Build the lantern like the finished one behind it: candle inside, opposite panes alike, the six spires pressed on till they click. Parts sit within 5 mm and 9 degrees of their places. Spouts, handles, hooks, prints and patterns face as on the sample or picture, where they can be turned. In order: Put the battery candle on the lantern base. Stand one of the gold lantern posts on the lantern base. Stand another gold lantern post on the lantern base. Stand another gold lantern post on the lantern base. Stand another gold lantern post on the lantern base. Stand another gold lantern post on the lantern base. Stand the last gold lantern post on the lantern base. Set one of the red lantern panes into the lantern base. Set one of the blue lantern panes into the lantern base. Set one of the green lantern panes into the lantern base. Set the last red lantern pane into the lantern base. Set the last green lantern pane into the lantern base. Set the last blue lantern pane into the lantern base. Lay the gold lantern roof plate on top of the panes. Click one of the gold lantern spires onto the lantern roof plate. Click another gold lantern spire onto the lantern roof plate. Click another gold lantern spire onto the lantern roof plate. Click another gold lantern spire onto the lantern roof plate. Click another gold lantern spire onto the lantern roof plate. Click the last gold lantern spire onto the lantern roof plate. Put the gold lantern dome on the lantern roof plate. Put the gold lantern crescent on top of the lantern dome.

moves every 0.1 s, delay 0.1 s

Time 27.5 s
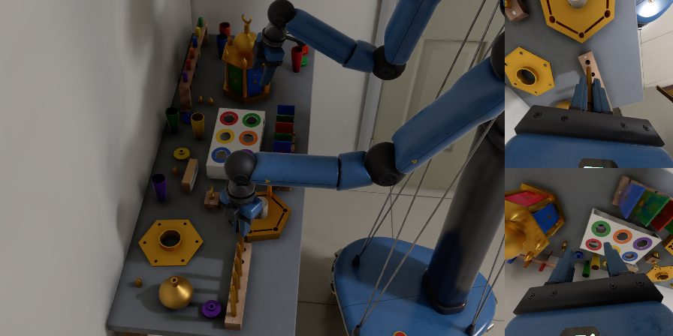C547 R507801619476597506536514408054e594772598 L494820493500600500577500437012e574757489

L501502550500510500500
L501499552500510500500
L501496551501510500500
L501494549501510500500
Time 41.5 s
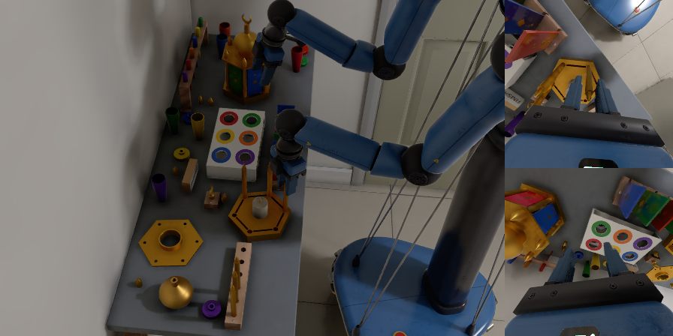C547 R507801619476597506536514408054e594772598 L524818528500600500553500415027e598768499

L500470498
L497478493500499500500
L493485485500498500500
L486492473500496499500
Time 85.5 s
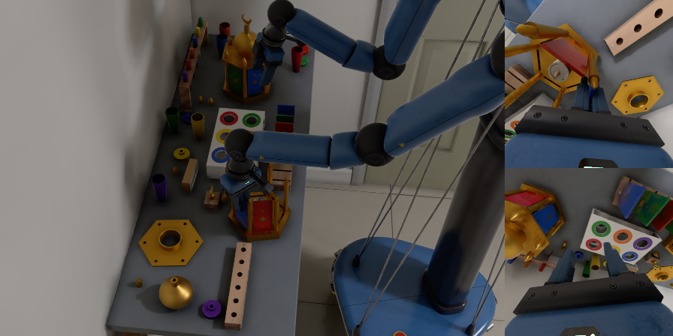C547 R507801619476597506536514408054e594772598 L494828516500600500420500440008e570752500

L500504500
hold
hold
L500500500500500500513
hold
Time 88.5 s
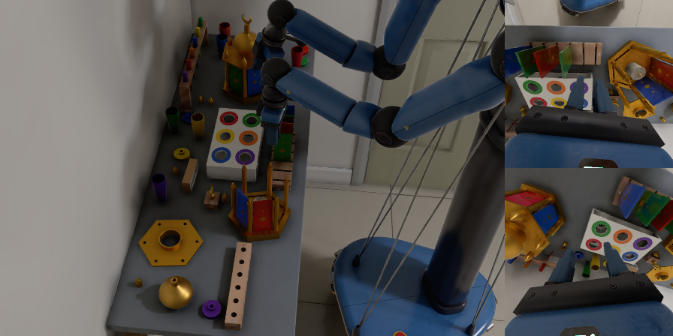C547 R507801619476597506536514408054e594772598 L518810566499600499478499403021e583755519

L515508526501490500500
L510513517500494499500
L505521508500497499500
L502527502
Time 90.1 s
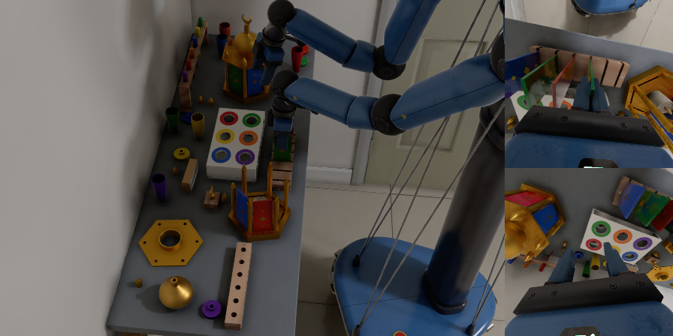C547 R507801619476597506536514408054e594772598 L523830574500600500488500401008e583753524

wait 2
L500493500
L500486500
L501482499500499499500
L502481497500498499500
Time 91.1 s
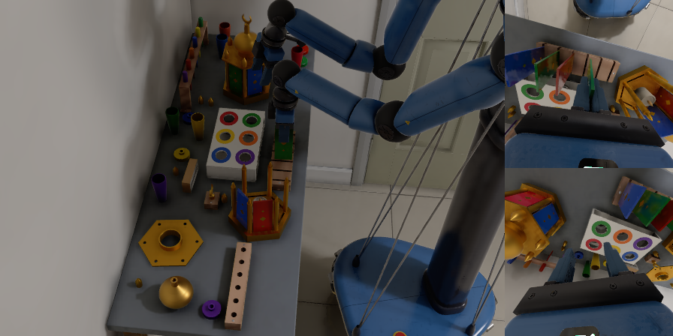C547 R507801619476597506536514408054e594772598 L524819571501600500497500400008e585756520

L507493473499482498500
L507494472499482498500
L507494472499482498500
L507494473498482498500
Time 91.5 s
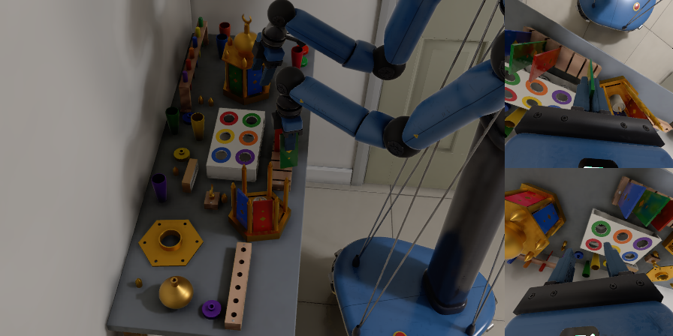C547 R507801619476597506536514408054e594772598 L527816559503600500523499403008e590761513

L507495473498482498500
L507496473498482499500
L507495472498482499500
L507495472499482498500
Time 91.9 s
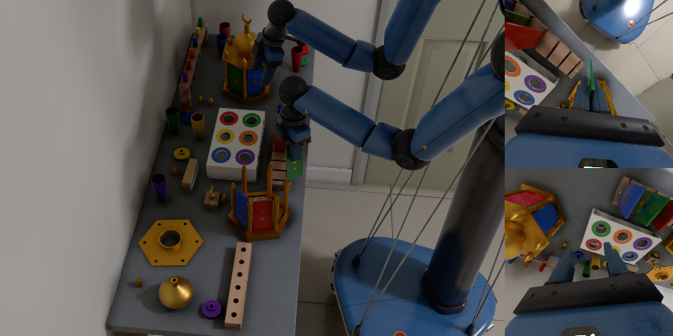C547 R507801619476597506536514408054e594772598 L530814547506600499550496413008e594765507

L506496471499481498500
L505498470498481499500
L501500469498482501500
L498502469498483502500
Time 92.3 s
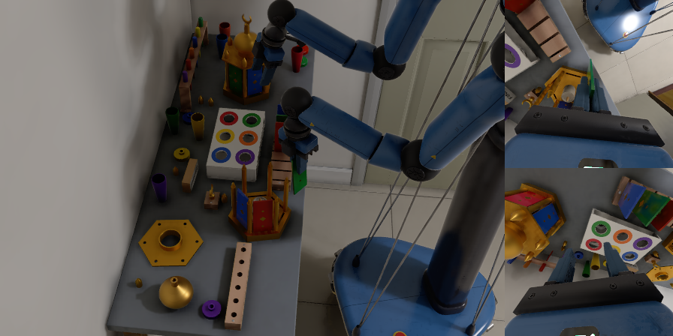C547 R507801619476597506536514408054e594772598 L532812534508600499572494431008e599768501

L492504471499483503500
L488507475499485504500
L486507481499488505500
L486507487500491504500
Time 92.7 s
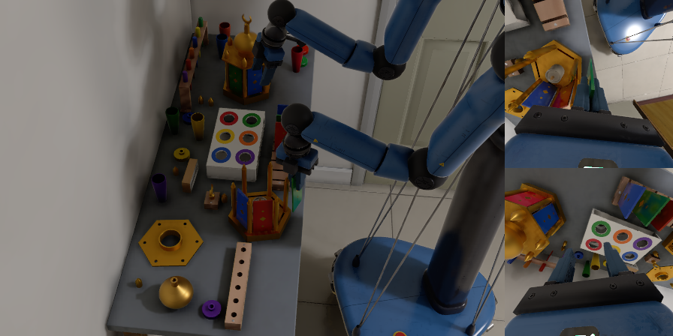C547 R507801619476597506536514408054e594772598 L529815520503600499589497454008e601769496

L486508495500494503500
L487509502
L488511504
L490513504
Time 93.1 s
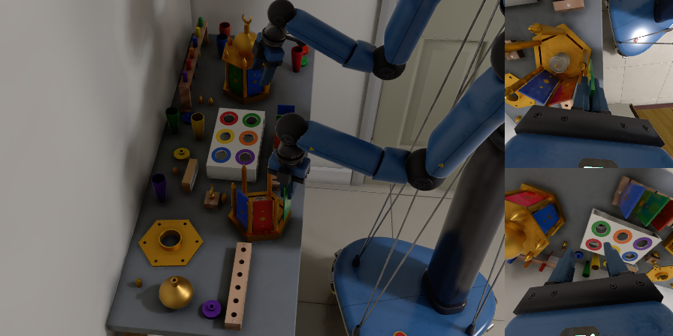C547 R507801619476597506536514408054e594772598 L522819519500600499592500461008e598768496

L494512503
L498509502
L500505500
hold
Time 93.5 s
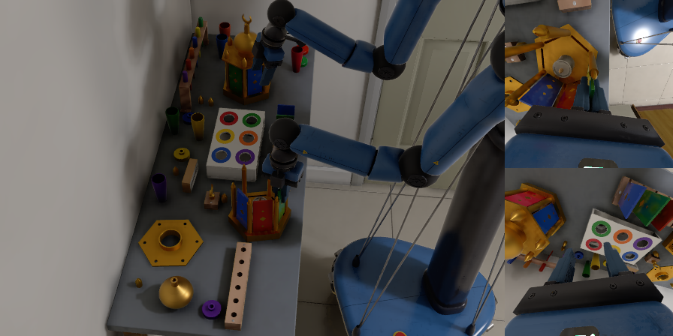C547 R507801619476597506536514408054e594772598 L520824520500600499592500460008e597768497

hold
hold
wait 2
L501501501
L501503501
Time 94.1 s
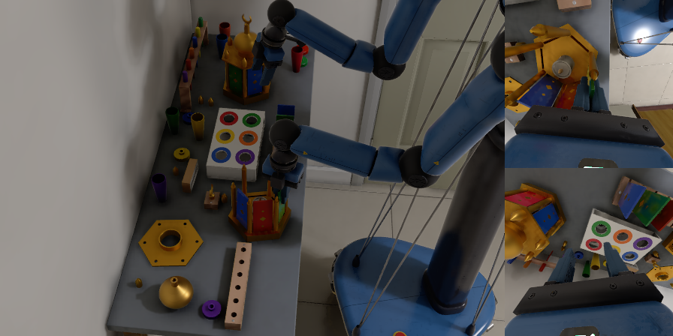C547 R507801619476597506536514408054e594772598 L520824520500600499592500460008e597768496

L500505500
L500505500
L500505500
L500505500
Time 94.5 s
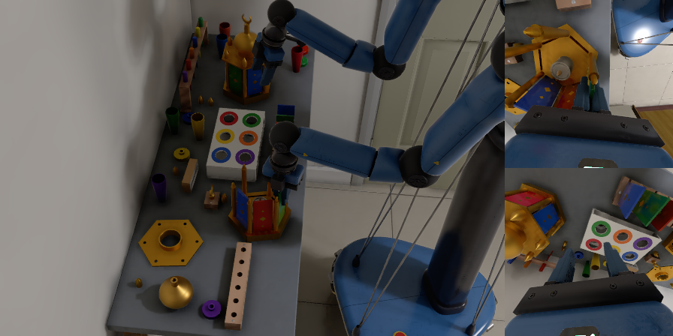C547 R507801619476597506536514408054e594772598 L520826520500600499592500460008e597768497

L500505500
L500505500
L500505500
L500505500
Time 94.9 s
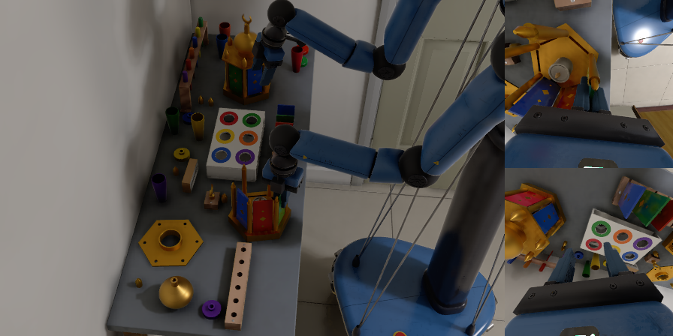C547 R507801619476597506536514408054e594772598 L520829520500600499592500460008e597768497

L501504500
hold
hold
L500500500500500500513
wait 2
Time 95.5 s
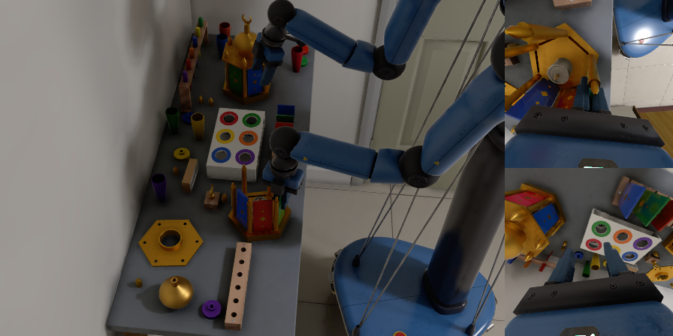C547 R507801619476597506536514408054e594772598 L520830520499600499592500460008e597768497

hold
hold
hold
hold
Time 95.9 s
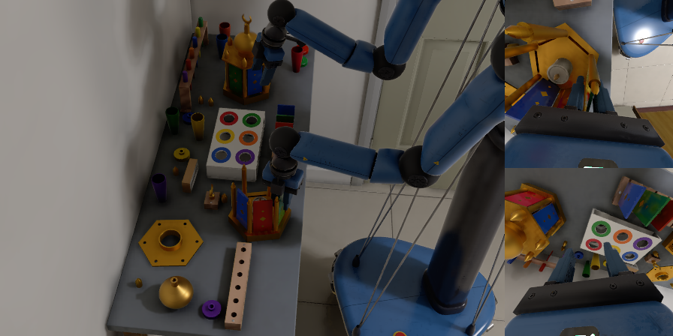C547 R507801619476597506536514408054e594772598 L520830520500600499592500460021e597768497

hold
L500494500
L500487500
L501476500
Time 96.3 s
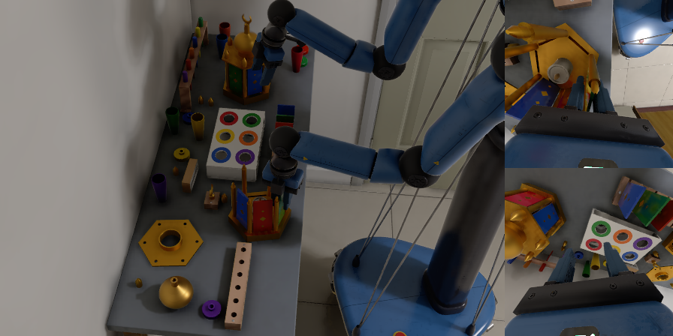C547 R507801619476597506536514408054e594772598 L520828520500600499592500460021e597768497

L501468500
L500467501500501500500
L501471504500502500500
L504477510500506500500
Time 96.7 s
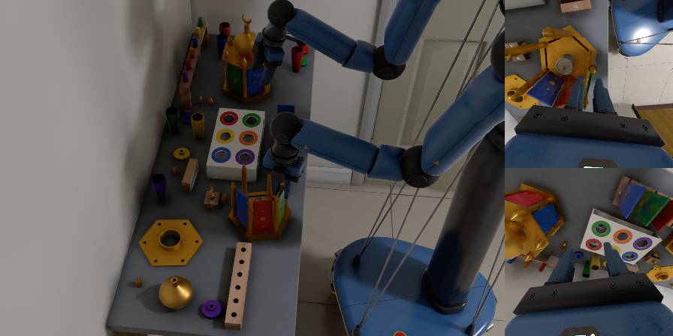C547 R507801619476597506536514408054e594772598 L520815520499600499591501459021e596767497

L507482515500511500500
L512489518500513499500
L518494521500515499500
L521498521501515500500
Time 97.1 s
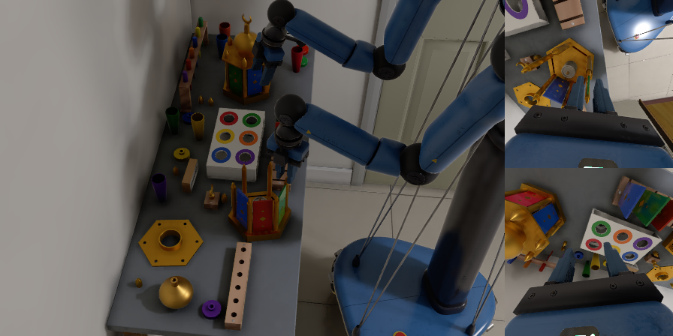C547 R507801619476597506536514408054e594772598 L525808527500600499583500445021e598768499

L521499520501514500500
L518500517500512499500
L514500513500510499500
L509500509500507500500
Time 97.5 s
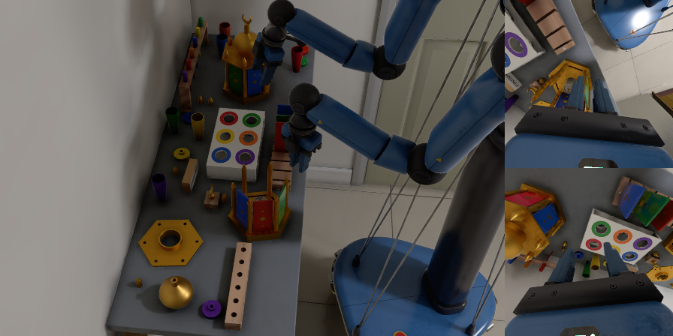C547 R507801619476597506536514408054e594772598 L532808535500600500572500430021e602769500

L505500505500504500500
L502500502
hold
hold
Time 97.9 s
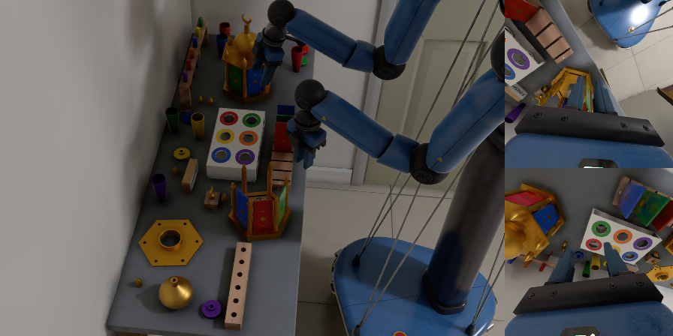C547 R507801619476597506536514408054e594772598 L535808537500600500566500425021e603769500

hold
hold
B502502495
B507506484
B513512470
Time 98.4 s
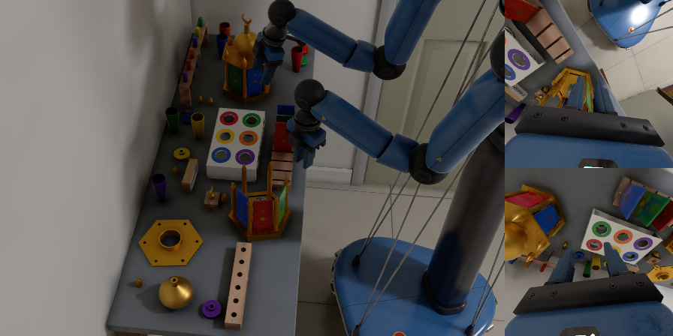C547 R507801620476597506535514408054e594772598 L535808538500600500566500425021e602769500

B519517456
L498501498 B523521445
B527524437
B530526432
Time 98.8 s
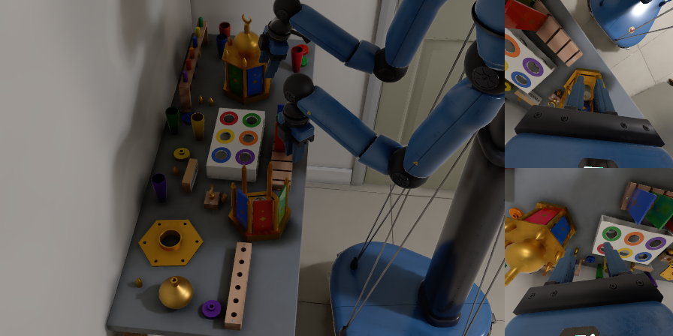C547 R512801629477597509522514403054e594772595 L527808544500600500554500416021e591769497

B531526429
B530526430
B528524434
B525522441
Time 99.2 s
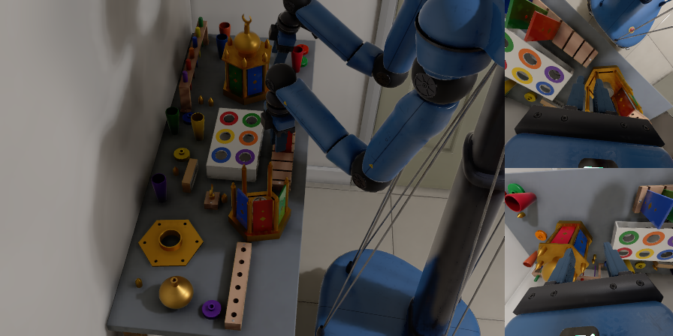C547 R522801642480597514498514401054e594772589 L516808556500600500533500405021e565769495

B521518450
B516514461
B510509475
B504504489
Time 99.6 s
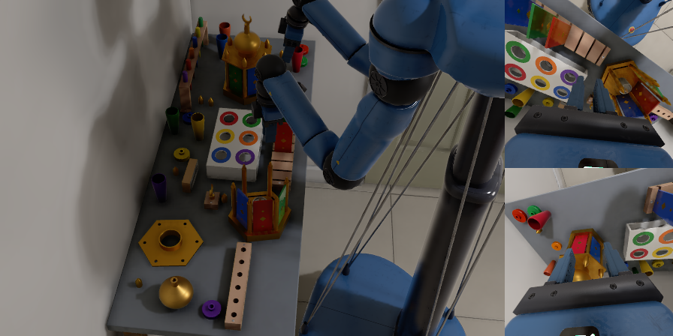C547 R528801648482597517486514402054e593772587 L512808563500600500521500402021e554769497

hold
hold
hold
hold
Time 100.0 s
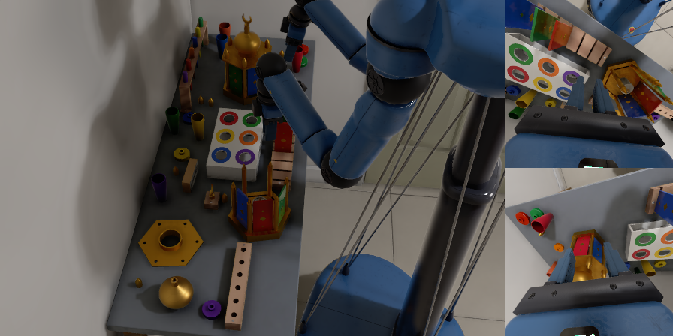C547 R529801648482597517485514402054e594772586 L513808564500600500520500402021e553769497

hold
hold
hold
hold
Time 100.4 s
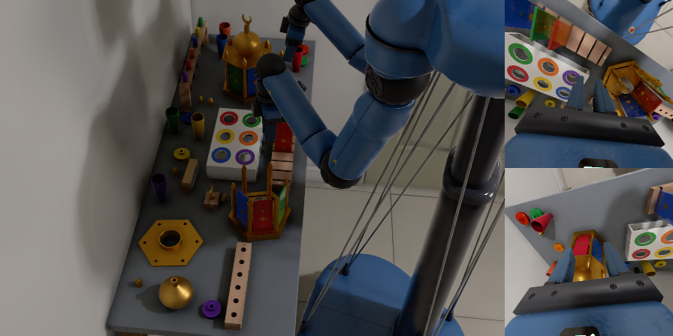C547 R529801648482597517485514402054e593772586 L512808563500600500520500402021e553769497

hold
hold
L502500504500502500500
L505501509500504500500
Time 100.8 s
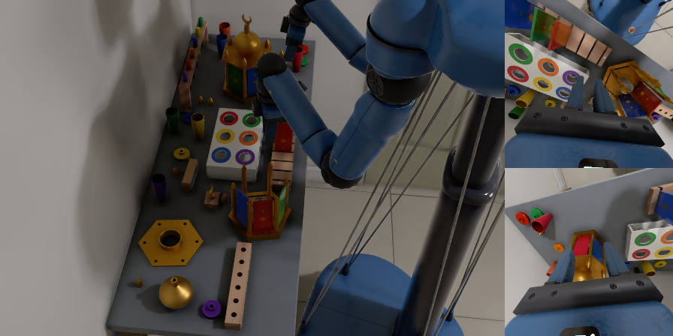C547 R529801648482597517485514402054e594772586 L513808564500600500519500402021e553769498

L509502516500507500500
L513503523500510500500
L516503529500512500500
L517503530500513500500
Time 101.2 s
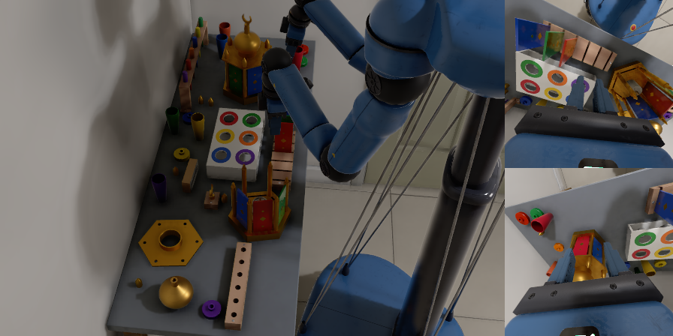C547 R529801648482597517485514402054e593772586 L518809574500600500505500400021e552767503

L515504526500512500500
L512505522501509500500
L508507515501506500500
L505510508500504500500
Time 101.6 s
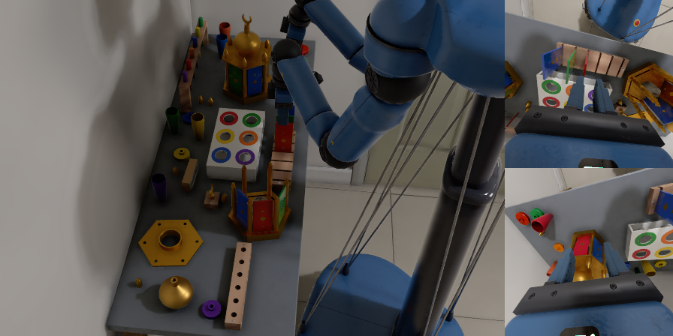C547 R529801648482597517485514402054e594772586 L523811583500600500491500400021e553765509

L503509504
L501507502
hold
L500501499
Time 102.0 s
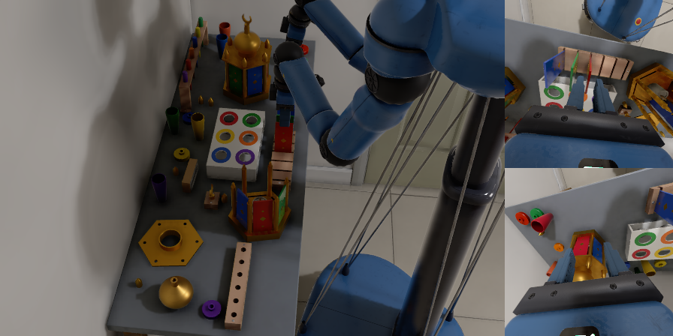C547 R529801648482597517485514402054e594772586 L524815584500600499489499401021e553764510

hold
hold
hold
L499504500
L498509500501501499500
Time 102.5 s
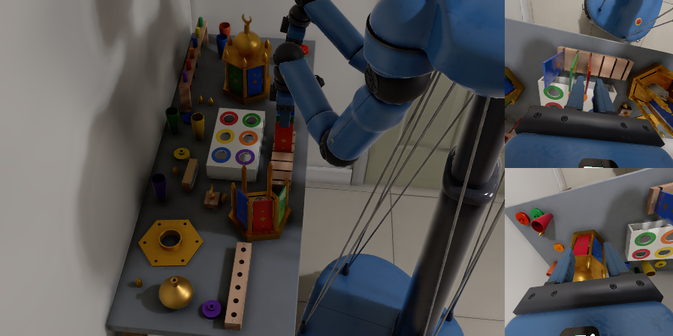C547 R529801648482597517485514402054e594772586 L524815584500600500489500401021e553765510

L499517499
L500523499500500500500
L500523499
L500521500
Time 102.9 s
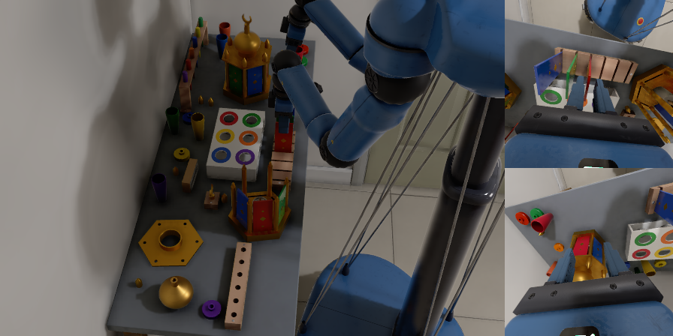C547 R529801648482597517485514402054e594772586 L524822584500600500488500401021e553765510

L500515500
L500509500
hold
hold
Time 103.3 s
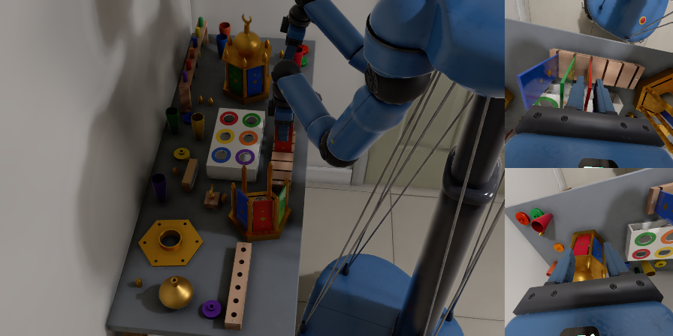C547 R529801648482597517485514402054e594772586 L524830584500600500488500401021e553765510

L500500500500500500479
hold
hold
hold
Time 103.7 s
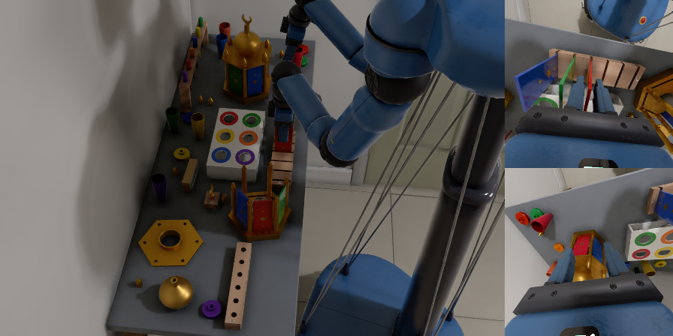C547 R529801648482597517485514402054e594772586 L524830584500600500488500401010e553765510

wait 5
L501499500
hold
hold
hold
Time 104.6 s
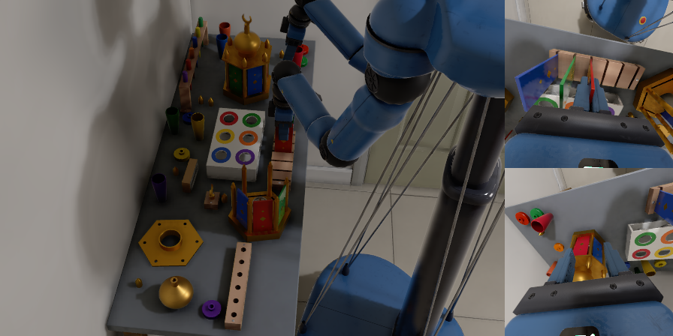C547 R529801648482597517485514402054e594772586 L524830584500600500488500401008e553765510

L501493500
L500487500
L500482499
L499479497
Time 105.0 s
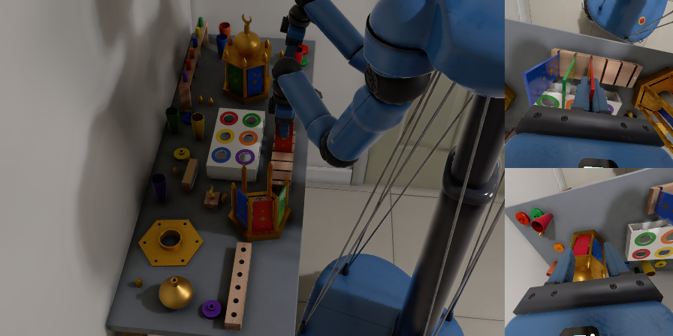C547 R529801648482597517485514402054e594772586 L524826584500600500488500401008e553765510

L496482491500498500500
L493486483500497500500
L487488471500495500500
L482490460499493499500
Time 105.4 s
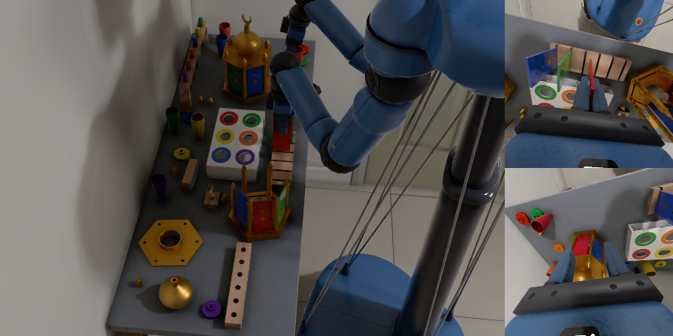C547 R529801648482597517485514402054e594772586 L522818579500600501492501400008e553766506

L480492454499492499500
L479493453499492500500
L478497457499492501500
L477501463500493501500
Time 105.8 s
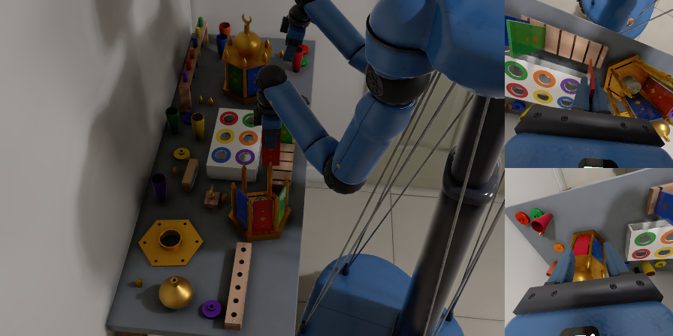C547 R529801648482597517485514402054e594772586 L511815557501600500505500400008e555771492

L480502470500495500500
L484503477500496500500
L491506482
L497508484499499501500
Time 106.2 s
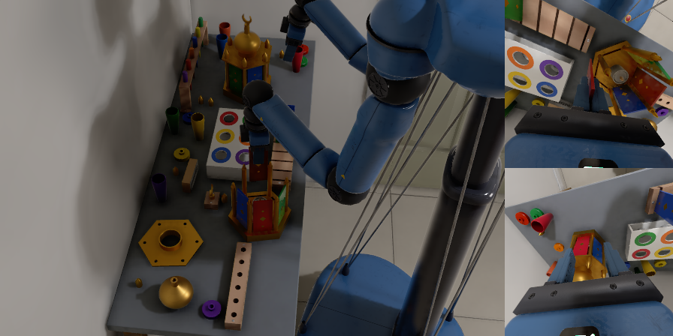C547 R529801648482597517485514402054e594772586 L504817546501600501511501401008e556772486

L500511487
L501514490
L501513494
L501509497
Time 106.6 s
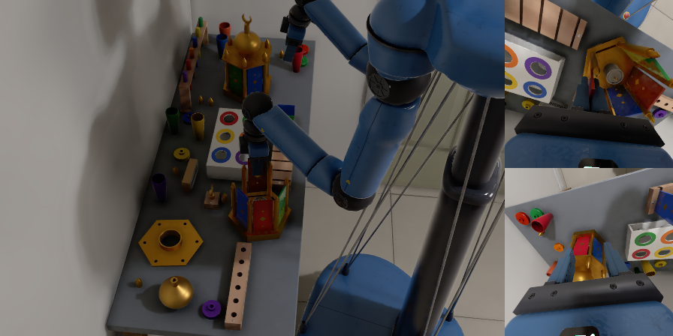C547 R529801648482597517485514402054e594772586 L504822541500600500512500401008e558772483

L500505499
hold
hold
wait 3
L500501501
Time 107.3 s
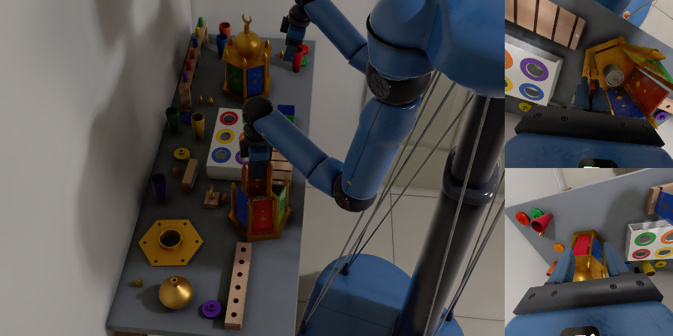C547 R529801648482597517485514402054e594772586 L504824541500600500512500401008e559772483

L500503501
L500504500
L500505500
L501505500
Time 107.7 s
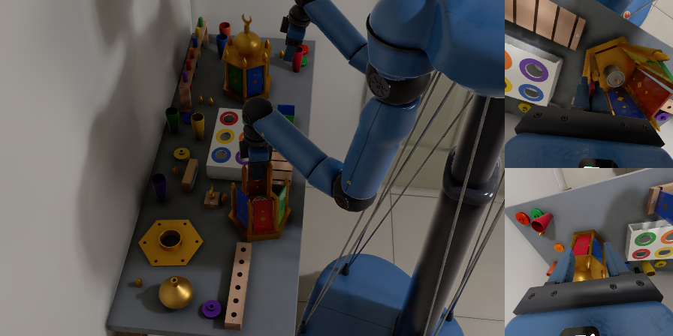C547 R529801648482597517485514402054e594772586 L504825541500600500512500401008e559772483

L501505500
L500505500
L500505500
L500505500
